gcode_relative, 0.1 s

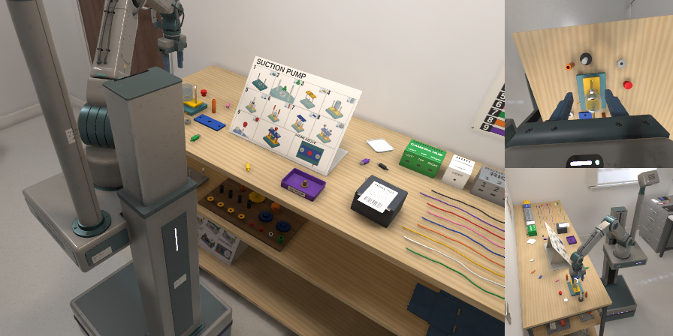R 387 -480 161, 0 1 -100, 11 -99 -1, 60. Base. Camera -739 370 751, 49 -62 -62, -75 -66 7

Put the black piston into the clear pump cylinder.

G91 G1 X15.2 Y3.1 Z-8.0 A0.0 B0.0 C-0.1 S30.1
